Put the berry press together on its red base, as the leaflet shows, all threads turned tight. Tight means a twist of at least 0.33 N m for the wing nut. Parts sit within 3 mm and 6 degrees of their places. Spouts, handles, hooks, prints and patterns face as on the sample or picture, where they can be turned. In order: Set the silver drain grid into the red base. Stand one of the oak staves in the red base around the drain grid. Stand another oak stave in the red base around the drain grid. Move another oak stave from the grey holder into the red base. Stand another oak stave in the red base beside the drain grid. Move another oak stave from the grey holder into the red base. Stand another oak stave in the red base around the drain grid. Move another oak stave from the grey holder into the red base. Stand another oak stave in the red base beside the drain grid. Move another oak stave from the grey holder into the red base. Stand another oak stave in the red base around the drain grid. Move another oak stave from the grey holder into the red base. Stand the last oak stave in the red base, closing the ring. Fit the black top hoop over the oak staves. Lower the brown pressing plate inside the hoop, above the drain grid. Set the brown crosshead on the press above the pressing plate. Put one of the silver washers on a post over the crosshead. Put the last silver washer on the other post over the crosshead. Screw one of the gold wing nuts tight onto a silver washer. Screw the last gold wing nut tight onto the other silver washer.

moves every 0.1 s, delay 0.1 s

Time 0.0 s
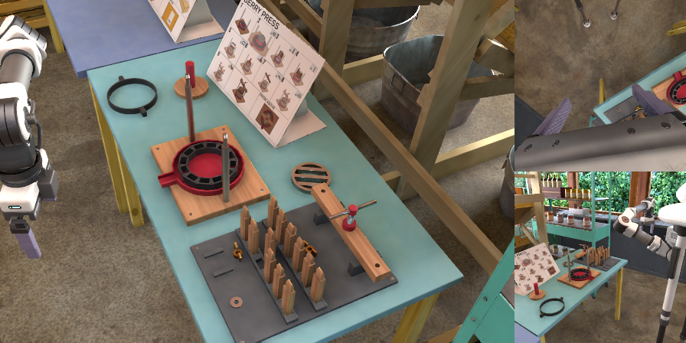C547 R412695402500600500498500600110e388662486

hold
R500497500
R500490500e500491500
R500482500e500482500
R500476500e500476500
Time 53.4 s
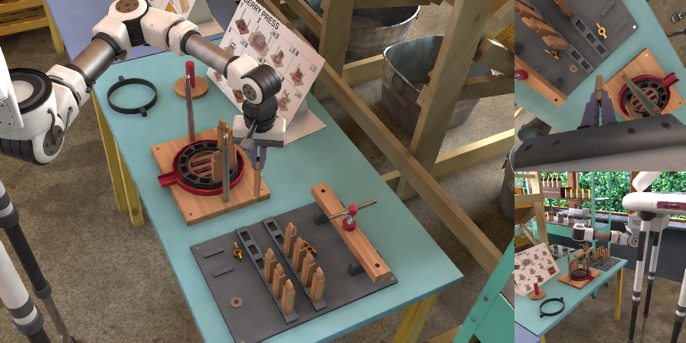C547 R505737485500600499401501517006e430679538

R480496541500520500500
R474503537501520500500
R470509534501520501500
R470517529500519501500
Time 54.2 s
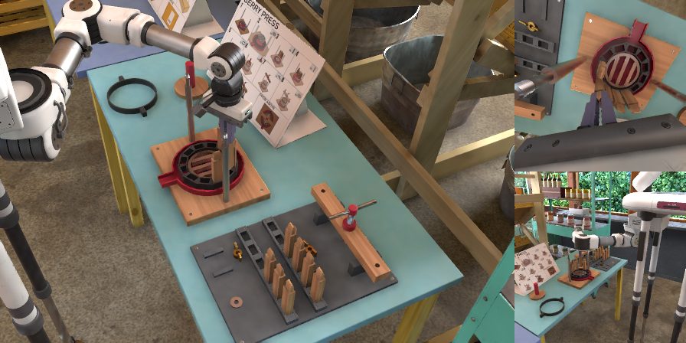C547 R488747508500600499419501558006e404686545

R500505500
hold
hold
hold
R500503500
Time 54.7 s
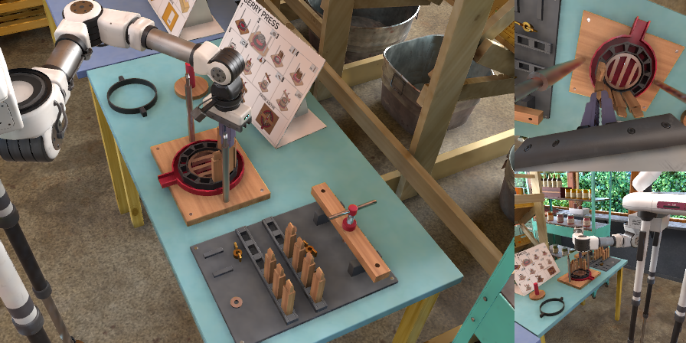C547 R488748508500600499419501558006e404687545

R500506500
R500509500501500500500
R500510501
R500513500
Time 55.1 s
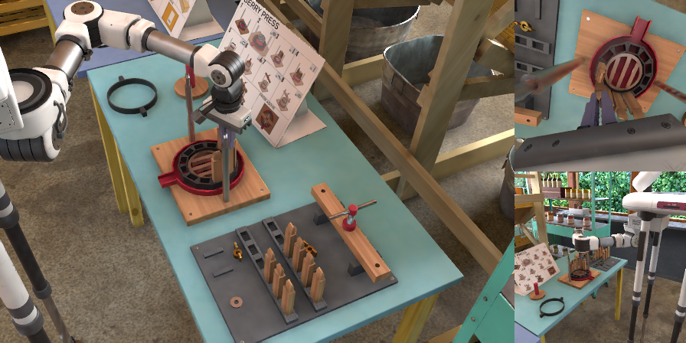C547 R488751508500600500419500559006e405688545

R500516500500500500500
R501518501
R501517501
R500512500
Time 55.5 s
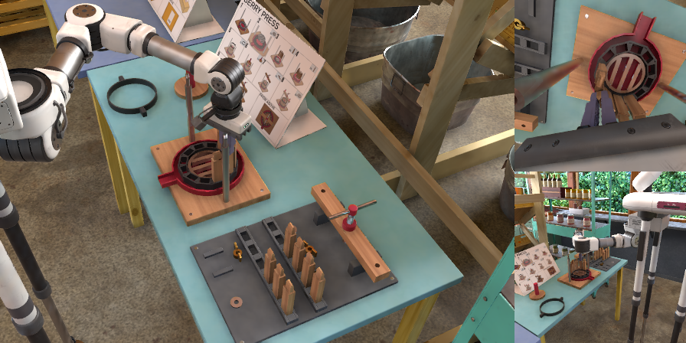C547 R488755508500600499419500559006e405690545

hold
R500507500
R500502500
R500501500
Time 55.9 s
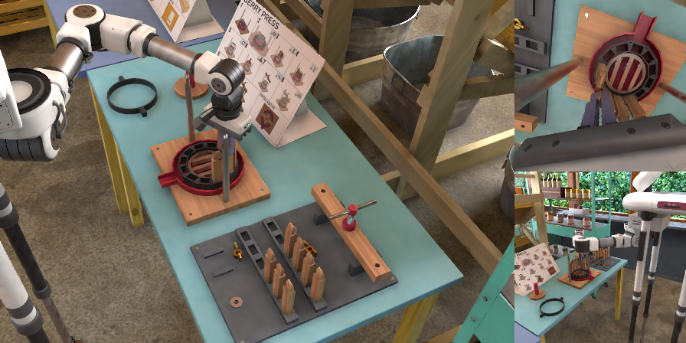C547 R488755508500600500419500559006e405690545

hold
hold
R500501500500500500510
hold
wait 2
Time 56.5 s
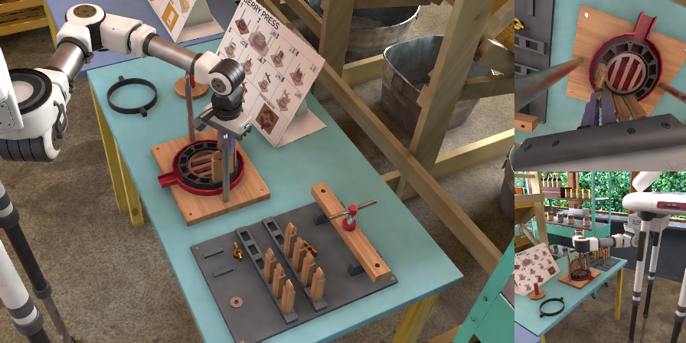C547 R488755508500600500419500559009e405690545

hold
hold
R500495500
R500485501
R504477498500501500514
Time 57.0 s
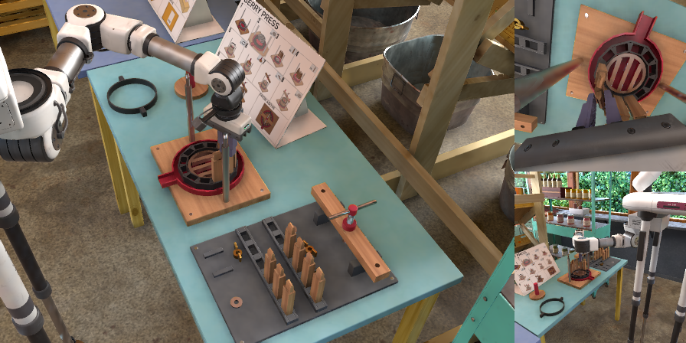C547 R488754508500600500419500559016e405688545

R510474491500503500500
R520479481500506500500e527494496
R531488472500509500500
R539496465500511500500
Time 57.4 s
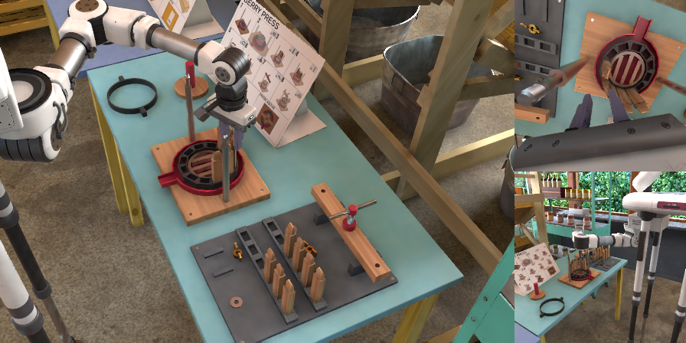C547 R493744503500600500423500563030e414685543

R541499462500512500500
R538499459500512500500
R535498457500511500500
R531498455500511500500
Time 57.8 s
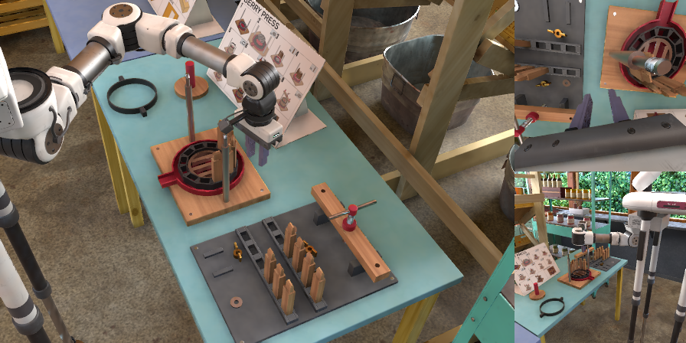C547 R509744487499600500434500575030e436685536

R528498453500512499500
R524499450500512499500
R521498449500511500500
R519501451500511500500
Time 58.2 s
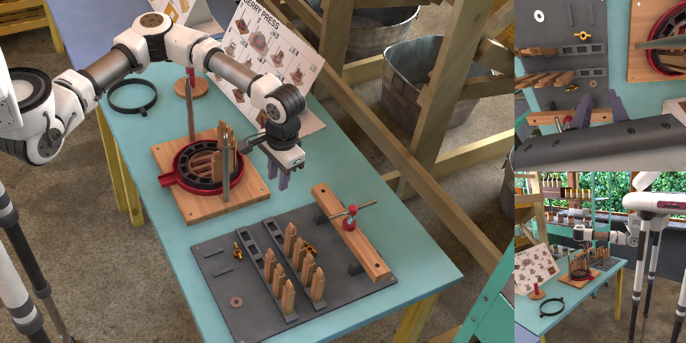C547 R519743466500600500447500585030e453684524

R517507455499510499500
R512514467499507499500
R506519484500504500500
R501517496
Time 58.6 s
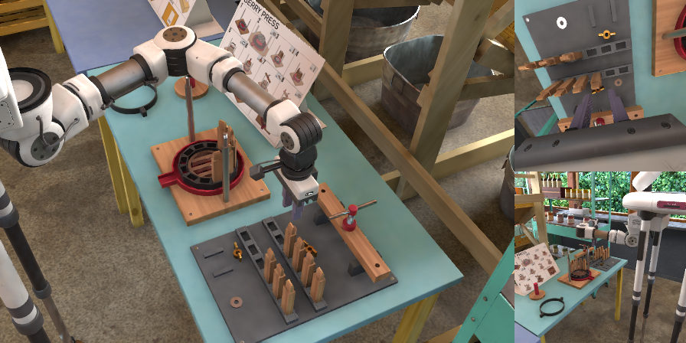C547 R525746450500600500458500591030e462686515

hold
R500502500
hold
R500500500
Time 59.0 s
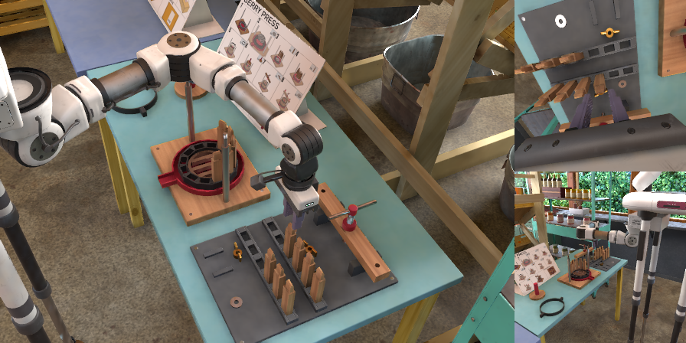C547 R525750450500600500459500591030e462688515

R500503500
R500509500
R500515499
R500517499
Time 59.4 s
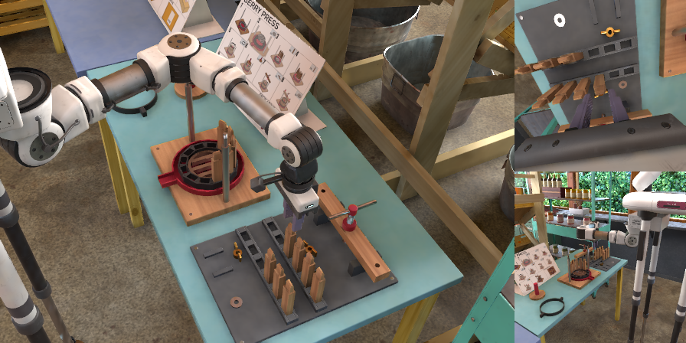C547 R525753450500600500459500591030e462689515

R500516499
R500514500
R500510500
hold
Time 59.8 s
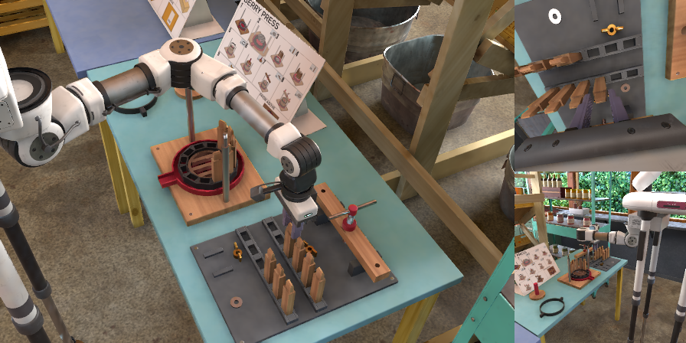C547 R525759449500600500459500591030e462692515

hold
R500500500499500500470
hold
hold
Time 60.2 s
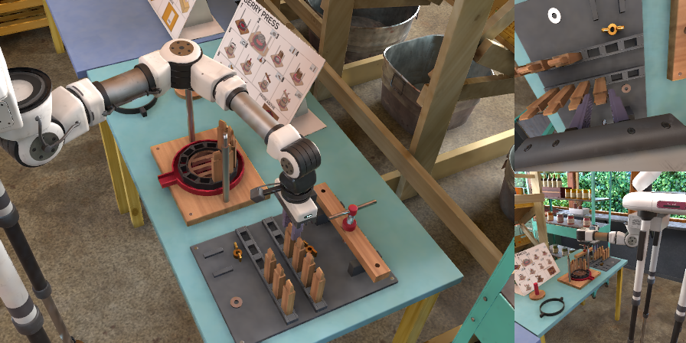C547 R525759449500600499459501591029e462692515

hold
hold
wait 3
R500490500e500498502
R499479501500499500500e499494502
